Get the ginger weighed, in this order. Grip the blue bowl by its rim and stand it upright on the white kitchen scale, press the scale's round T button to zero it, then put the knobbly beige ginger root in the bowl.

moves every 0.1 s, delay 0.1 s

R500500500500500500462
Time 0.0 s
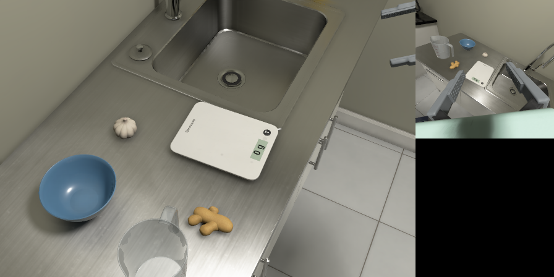C553 R574631404406534506491460591080e624542335

R493502499
R481507497
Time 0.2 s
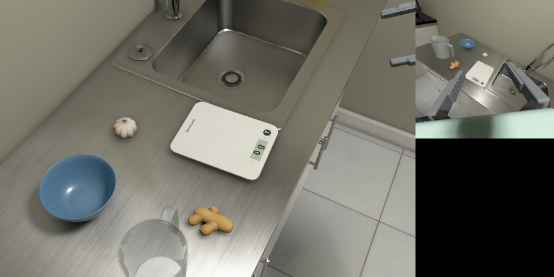C553 R574631404406534506491460591079e624542335

R465513495497501500500
R450519493495503499500
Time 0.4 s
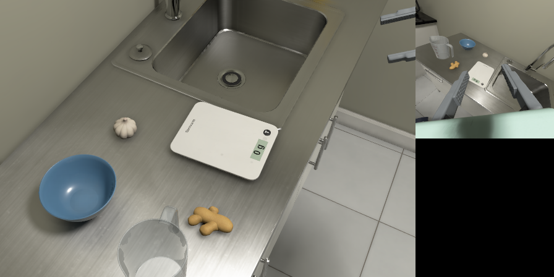C553 R571632403406534506491460591048e624542335

R441523493492504498500
R437525492491505498500
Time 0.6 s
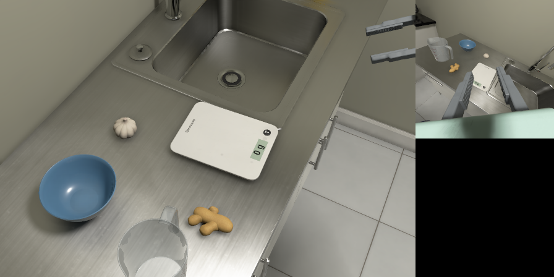C553 R562635402407535507493463593042e621543336

R436525492490505498500
R437526492489506498500
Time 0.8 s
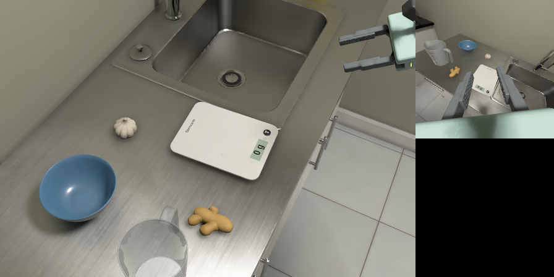C553 R551640401407536507495468595042e617544338

R436526491489506498500
R436527492488507498500
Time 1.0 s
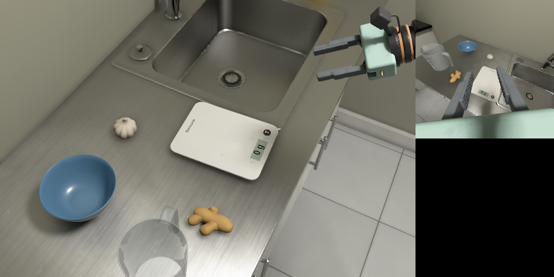C553 R540644400408538508498475597042e613546340

R436527492488507498500
R437527493487507498500
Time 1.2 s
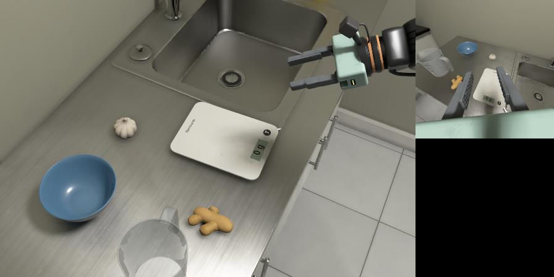C553 R526650398409540508502484599042e605549343

R437526493487507498500
R437526493487507498500
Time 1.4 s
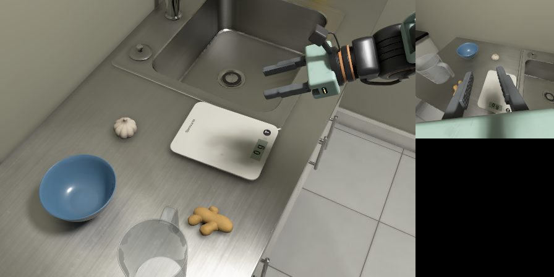C553 R516655397410542509506491599042e600553346

R436527492487507498500
R437528493487507497500
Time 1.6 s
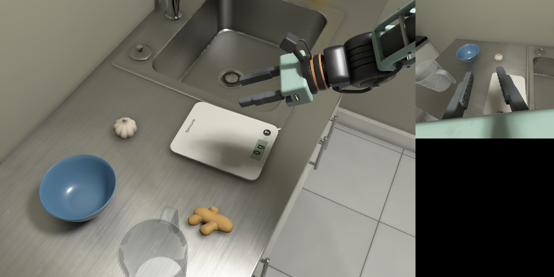C553 R505659395410543509509499600042e594556348

R437528493487507498500
R437528494487507498500e461529509
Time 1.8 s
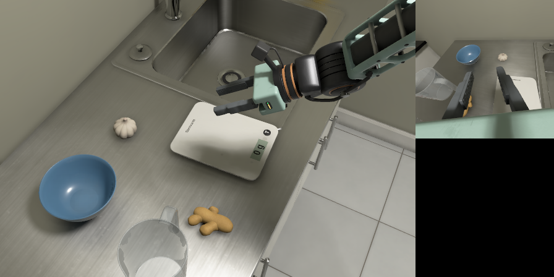C553 R494664394411546509513507599042e588561350

R437529494487507498500
R437529494488507498500
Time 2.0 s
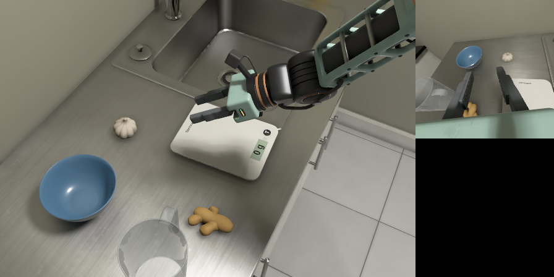C553 R483669393412547508517515597042e581566352

R438530494488507498500
R438530495489506498500
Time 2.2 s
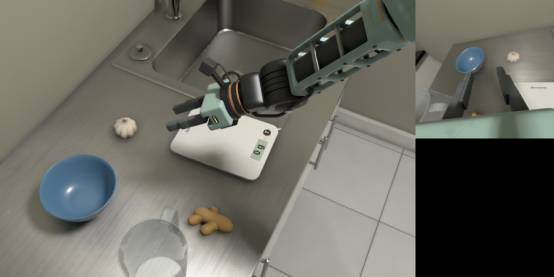C553 R475673392413549508520520596042e578569353

R439531495489506498500
R438532496490506498500
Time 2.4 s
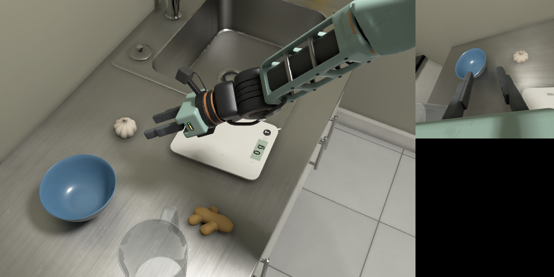C553 R461680391414551507524527593042e569580355

R442532497491505499500
R445532498492505499500
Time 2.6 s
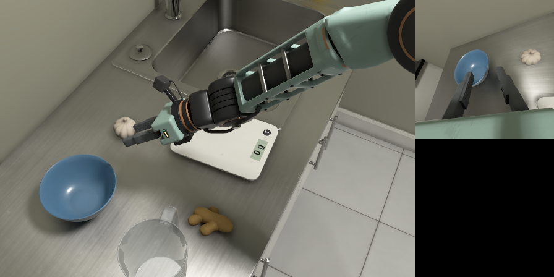C553 R451686390415552507527532591042e563589356

R454529500494504499500
R464524501
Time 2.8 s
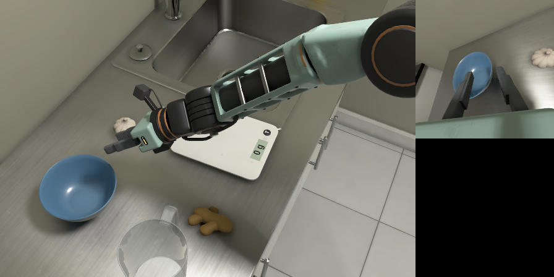C553 R442692390416553507530536588042e559597356

R476516501
R488508502
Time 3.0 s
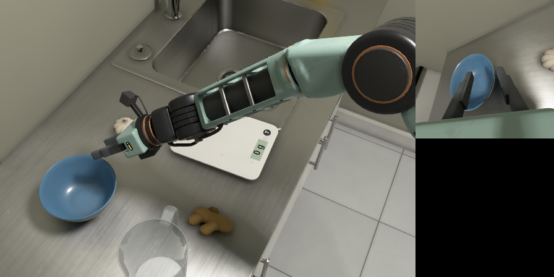C553 R437695390416554507531537588042e556603356

R496502502500500501500
hold
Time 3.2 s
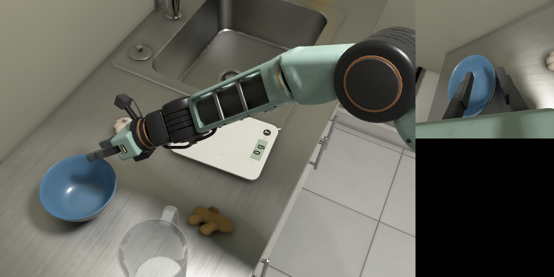C553 R436696390416553507531537588042e555604355

hold
hold
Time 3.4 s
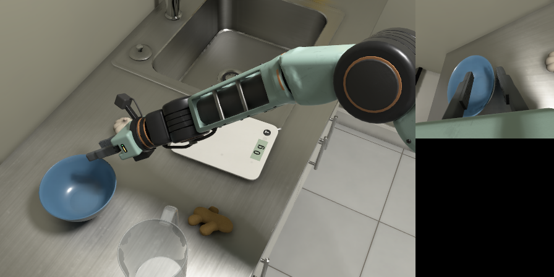C553 R436696390415553507531537588042e555605356

hold
hold
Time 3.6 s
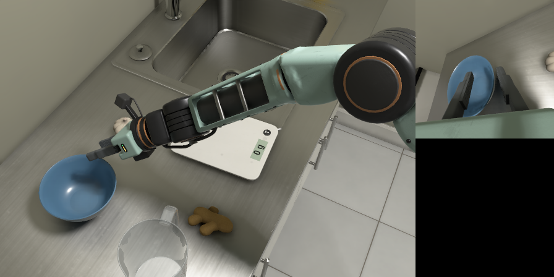C553 R436696390415553507530537588042e555605356

R500499499
hold
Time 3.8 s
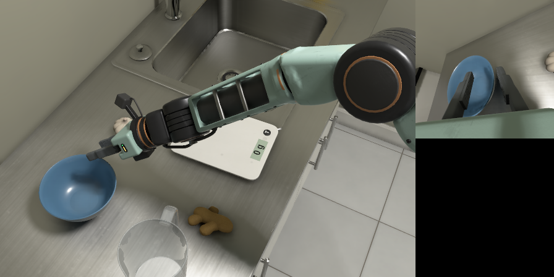C553 R436696390415553507530537588042e555605356

hold
R500499500
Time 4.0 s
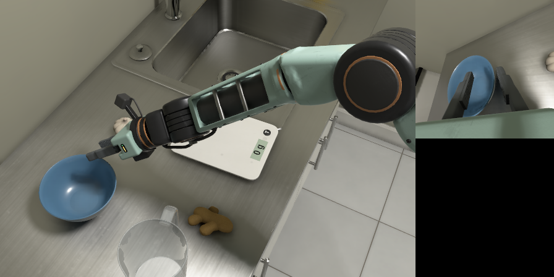C553 R436696390415553507530537588042e555605356

hold
hold
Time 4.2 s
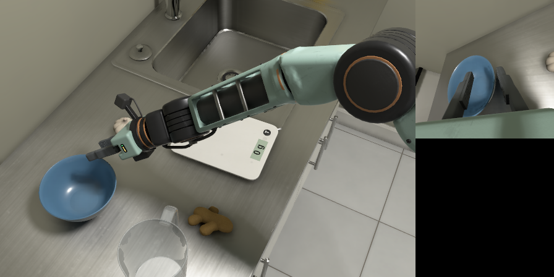C553 R436696390415553507530537588042e555605356

R496508500
R491517501
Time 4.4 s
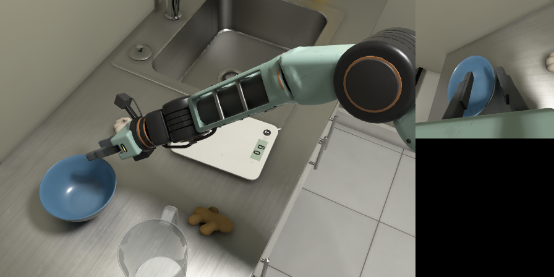C553 R436696390415553507530537588042e555605356

R485527502
R482531503
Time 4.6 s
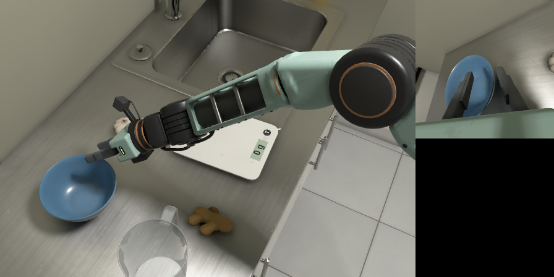C553 R434700390415553507530538588042e553610355

R484527502
R487521500
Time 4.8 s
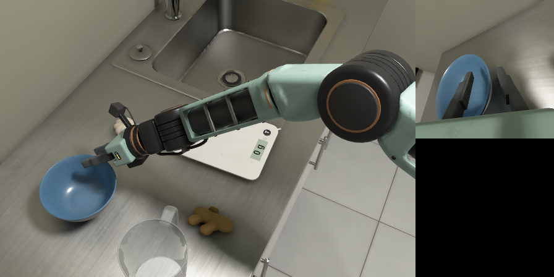C553 R431706391415553506530537588042e550617354

R493512501
R497505500
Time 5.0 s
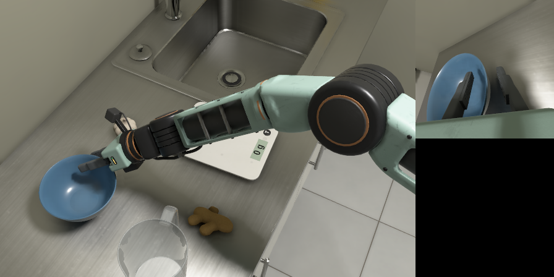C553 R429709391415553507530537588042e548621353

hold
hold
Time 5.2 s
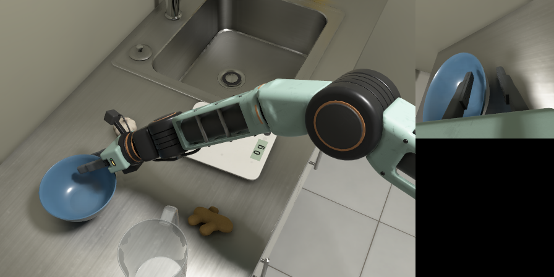C553 R429709391415553507530537588042e548621353

R500499500500500500460
R500499500500500500460
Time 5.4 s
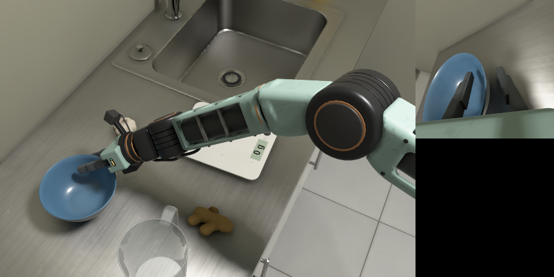C553 R429709391415553507530537588042e548621353

R500499500500500500460
hold
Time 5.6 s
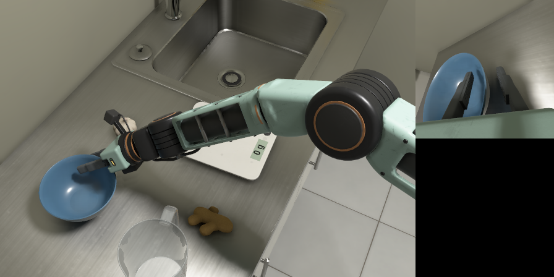C553 R429709391415553507530537588032e548621353

R501499500500500500467
hold
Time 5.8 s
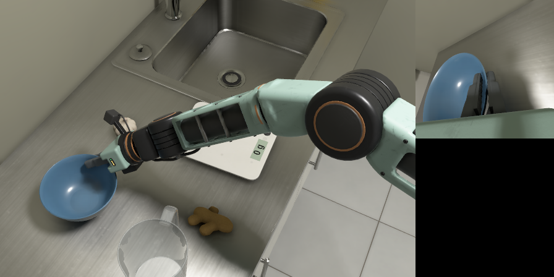C553 R429709391415553507531538588008e548621353

R501500500
hold
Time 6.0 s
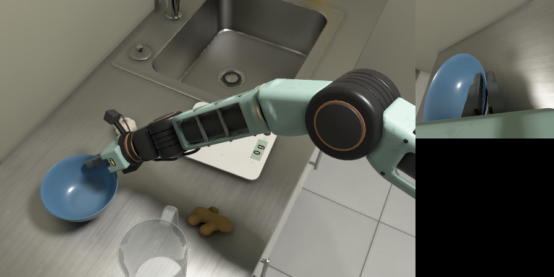C553 R429709391416553507531538587007e548621353

hold
hold
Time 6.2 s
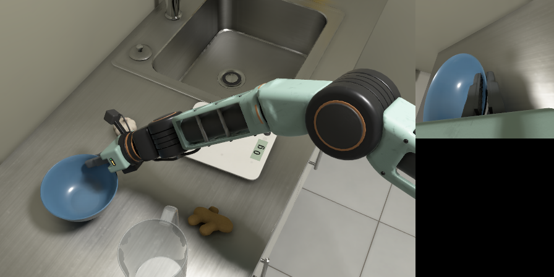C553 R429709391416553507531538587007e548621353

hold
R503488501
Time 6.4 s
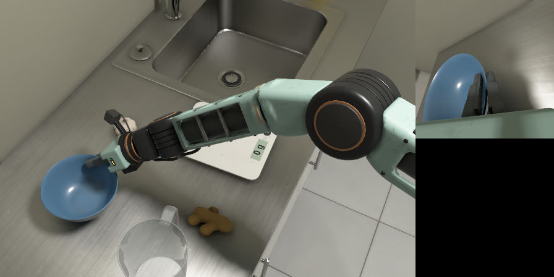C553 R429709391416553507531538587007e548621353

R507477503
R520463510500502500500e517459508
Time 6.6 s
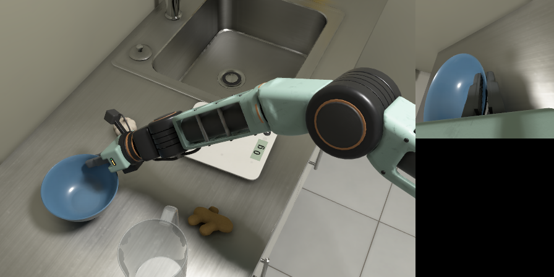C553 R429708391416553507531537588007e548621353

R534459516499504500500e524451512
R548463523499507500500e532448515
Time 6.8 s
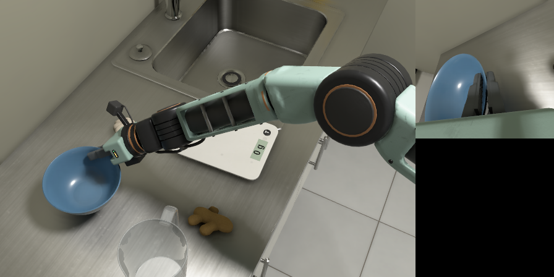C553 R434700394416553509532537587007e553610355

R555471528498510500500e532451512
R560480530498512500500
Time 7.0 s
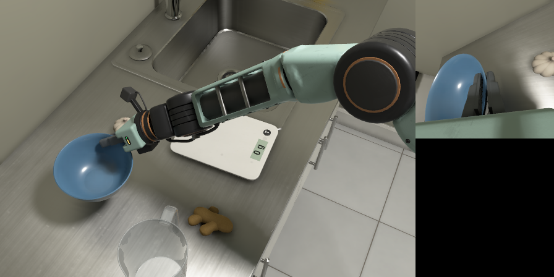C553 R441695397416553511535537586007e556606357

R561486531498513500500
R563491531498513500500
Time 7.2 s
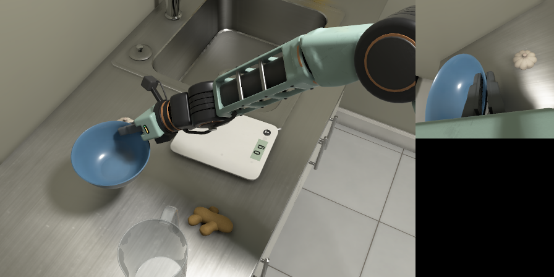C553 R451692402417553517541538583007e561598358

R563494532498514500500
R563497533498515501500
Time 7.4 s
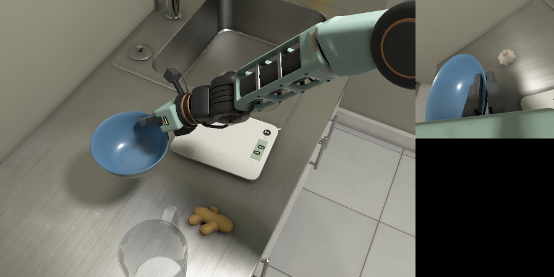C553 R464691409419554524549539578007e566589358

R563498533499515501500
R564500533499514500500
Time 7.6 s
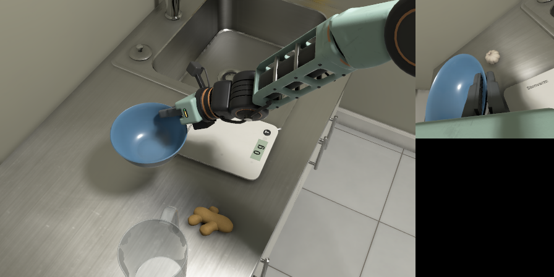C553 R472691413421554529554540574007e567587358

R564502532499513500500
R563505532498513500500
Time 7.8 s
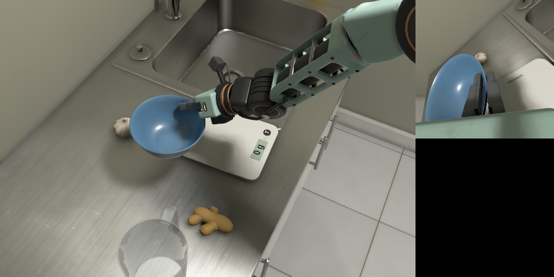C553 R485691420424554537561540568007e572582358

R561509530498512500500
R555513527499509500500
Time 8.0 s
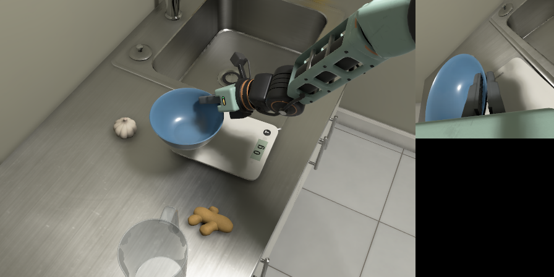C553 R496692426427554542566540563007e575582360

R547518522499506500500
R533521515
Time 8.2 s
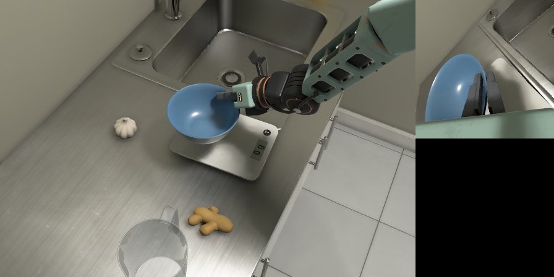C553 R505695430429555545569540560007e578582362

R520520509
R509514503
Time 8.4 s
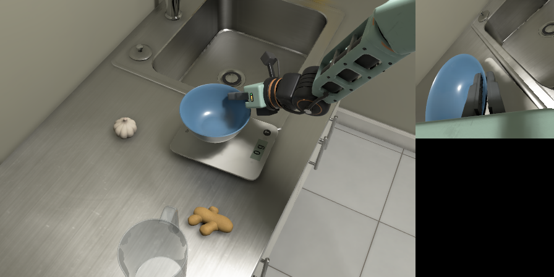C553 R509698432430555545570541559007e579584363

hold
R501501498499500501500
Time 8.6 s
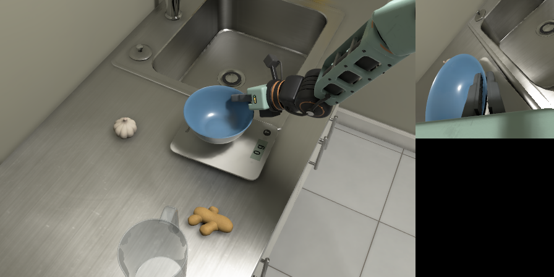C553 R510701433430555545570541559007e579586365

hold
R501499500
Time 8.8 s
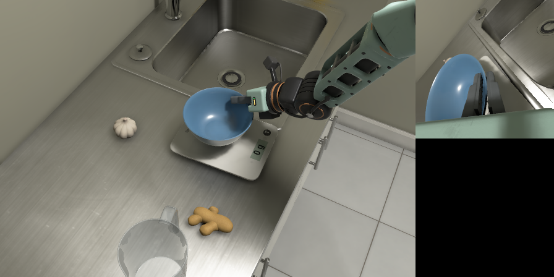C553 R509701432429555545569541559007e579586365

R502499501
R502500501
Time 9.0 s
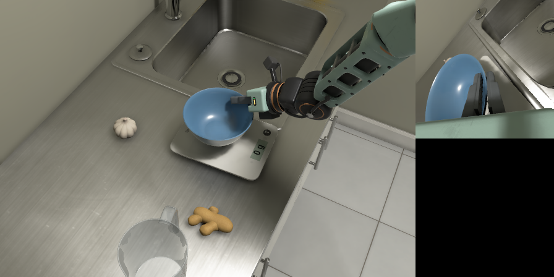C553 R509701432429555545569541559007e579586365

R502501500500500500500
R500503499501500500500
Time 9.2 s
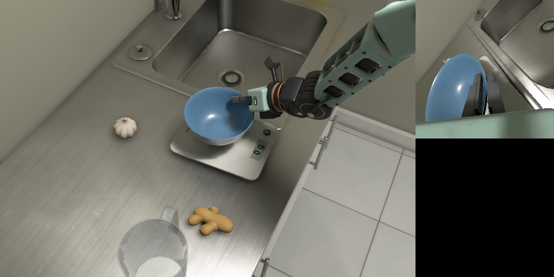C553 R510701433430555545570541559007e580586365

R497503498
R497503498
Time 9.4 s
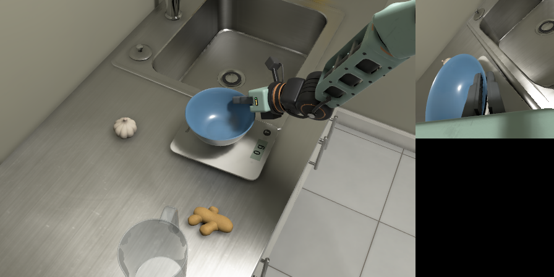C553 R510702433430555546570540559007e579587365

R499502498500500500500
R499503499
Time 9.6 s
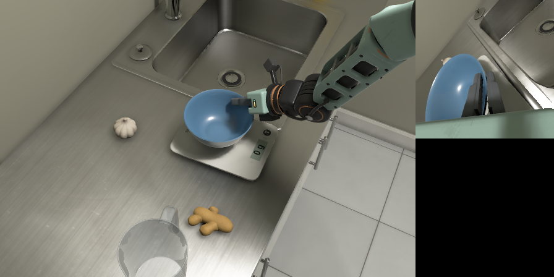C553 R510703432430555546570540559007e578588365

R499504499500500499500
R500504499
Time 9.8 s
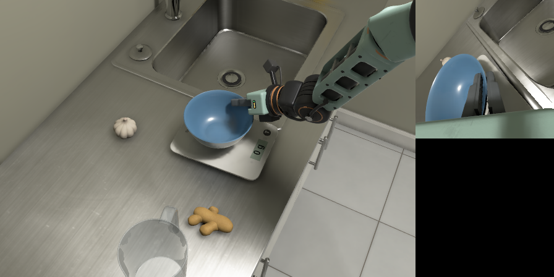C553 R510704432430555546570539559007e578588365

R501504499
R501504500
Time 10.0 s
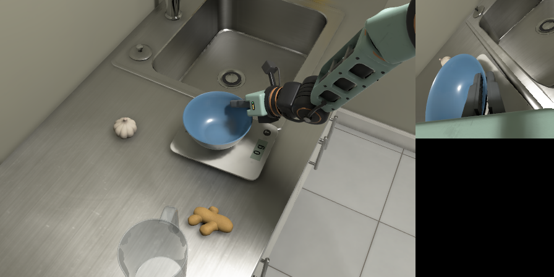C553 R509704432431555546571539559007e577589365

R501504499
R500499499
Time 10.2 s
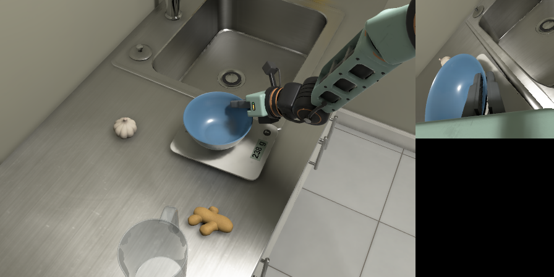C553 R510705432430555546570540559007e577589366

hold
R500498499
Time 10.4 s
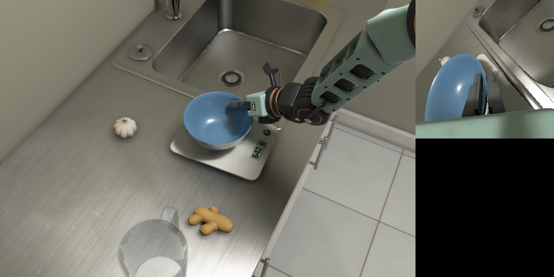C553 R510705432431555546570539559007e577589365

hold
hold
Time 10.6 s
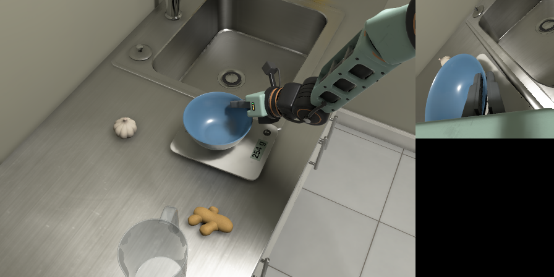C553 R510704432431555546571539559007e577589365

hold
R500499500500500500524
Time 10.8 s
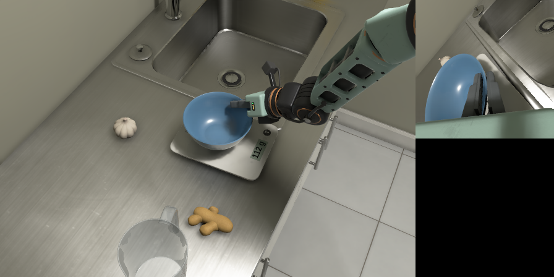C553 R510704432431555546571539559007e577589365

hold
hold
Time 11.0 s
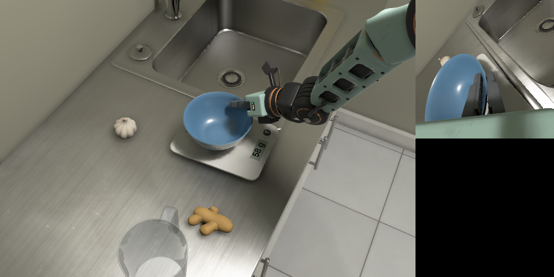C553 R510704432431555546571539559007e577589365

hold
hold
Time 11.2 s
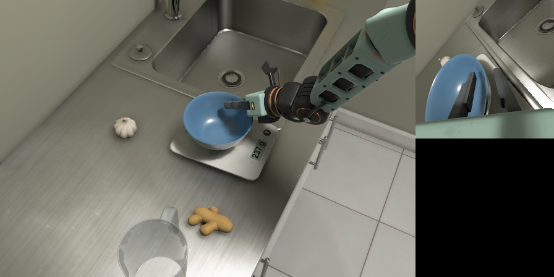C553 R509704432431555546571539559031e577589365

hold
hold
